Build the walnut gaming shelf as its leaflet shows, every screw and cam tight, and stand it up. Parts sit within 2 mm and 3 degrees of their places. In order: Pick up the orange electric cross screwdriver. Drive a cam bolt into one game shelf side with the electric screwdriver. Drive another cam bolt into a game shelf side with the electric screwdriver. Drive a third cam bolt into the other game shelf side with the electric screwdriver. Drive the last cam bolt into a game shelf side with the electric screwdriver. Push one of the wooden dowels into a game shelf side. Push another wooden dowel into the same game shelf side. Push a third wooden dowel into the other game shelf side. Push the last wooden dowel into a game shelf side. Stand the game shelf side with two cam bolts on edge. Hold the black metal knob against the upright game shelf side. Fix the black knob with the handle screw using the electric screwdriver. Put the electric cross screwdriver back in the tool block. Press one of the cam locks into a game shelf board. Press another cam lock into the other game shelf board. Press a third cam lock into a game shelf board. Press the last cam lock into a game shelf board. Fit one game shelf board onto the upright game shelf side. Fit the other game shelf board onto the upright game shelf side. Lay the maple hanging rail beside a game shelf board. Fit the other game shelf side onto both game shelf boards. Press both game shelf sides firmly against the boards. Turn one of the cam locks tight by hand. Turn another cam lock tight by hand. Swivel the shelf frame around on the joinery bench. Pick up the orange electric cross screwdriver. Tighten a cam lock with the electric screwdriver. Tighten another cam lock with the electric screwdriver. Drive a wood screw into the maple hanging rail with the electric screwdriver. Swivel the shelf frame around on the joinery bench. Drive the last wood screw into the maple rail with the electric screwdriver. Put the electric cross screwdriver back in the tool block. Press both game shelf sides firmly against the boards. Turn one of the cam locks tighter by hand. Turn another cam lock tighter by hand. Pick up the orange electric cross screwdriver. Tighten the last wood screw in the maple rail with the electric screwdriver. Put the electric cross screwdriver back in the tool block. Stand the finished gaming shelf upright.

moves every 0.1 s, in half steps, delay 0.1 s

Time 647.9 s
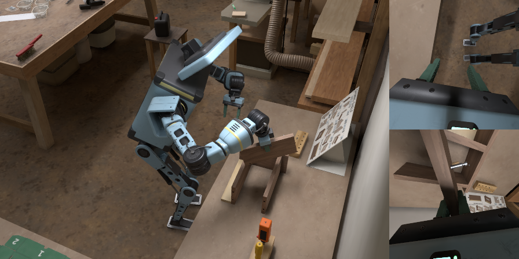C542 R568816560527596511493490599018e490781519 L534861671484593466409500542066e531847757

R468522372467526502500e449508483
R461528377470526505500e450510486
R451542389477526509500e451514488
R443558405486526513500e450516487
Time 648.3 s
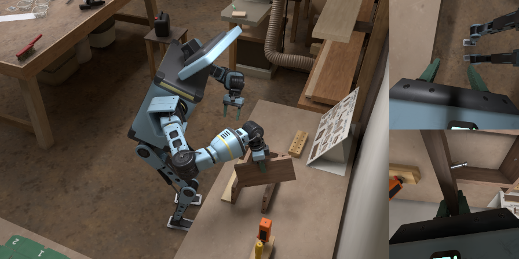C542 R559823530523596482514515598018e475784514 L535861671484593466409500542066e531847757

R438576427498524516500
R434588449510524517500
R425618463522528526500
R436602484531526518500
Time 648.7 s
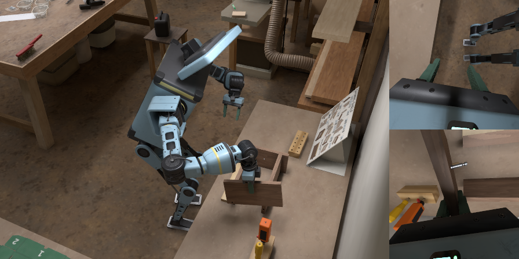C542 R546839518509598483529513595018e467788513 L534861672484593466409500542066e531847757

R449582500526520511500
R466562504517512506500
R487540503
R498526500502502500500
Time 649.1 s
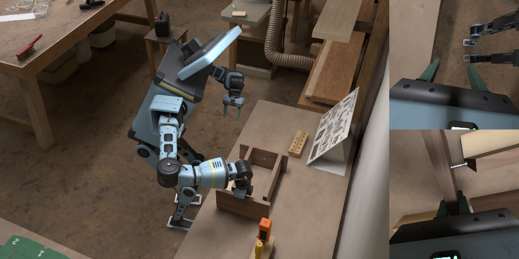C542 R536857517500600500541500591018e460792512 L534861672484593466409500542066e531847757

R502514500
R500506502
hold
hold
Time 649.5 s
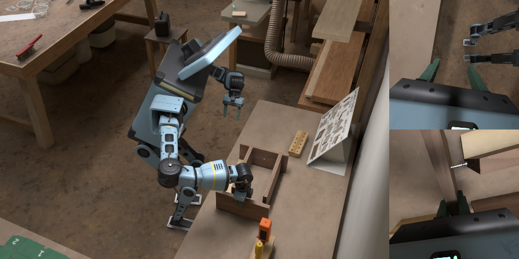C542 R536859517499600500541500591018e461792512 L535861672484593466409500542066e531847757

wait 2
R508500502499498498500
R513500505499496498500
R513500507
R510500511
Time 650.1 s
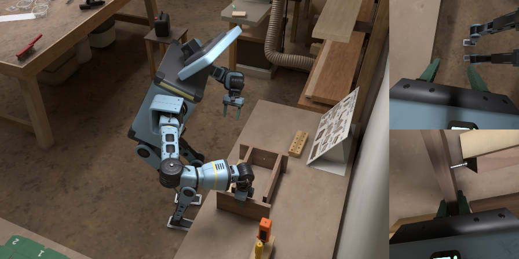C542 R537860518498600500539500592018e462792512 L534861672484593466409500542066e531847757

R507500512
R505500512
R506500510
R506500510
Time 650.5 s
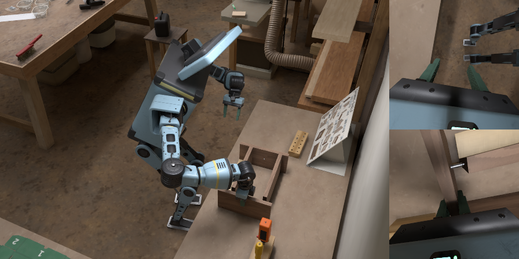C542 R539860521499600500540500592018e464792512 L535861671484593466409500542066e531847757

R504500509
hold
R501500502
hold
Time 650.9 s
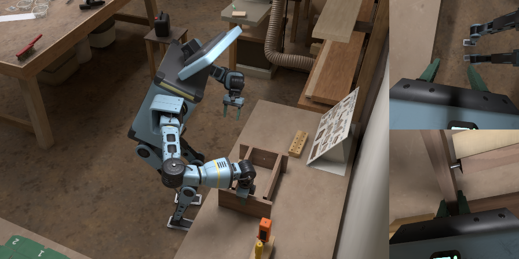C542 R539860522499600500540500592018e465792512 L535861671484593466409500542066e531847757

hold
R500498500500500500500
hold
hold
hold
R500498500
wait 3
R500500500500500500520
hold
hold
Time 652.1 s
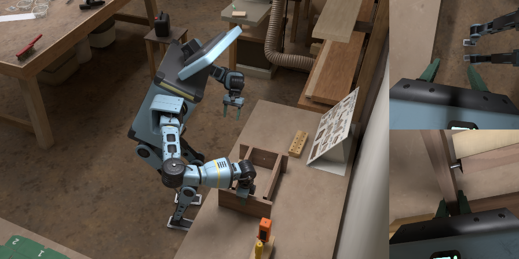C542 R539860522499600500540500592035e465792513 L534861672484593466409500542066e531847757

hold
hold
hold
R500486500499498498500
R500470500
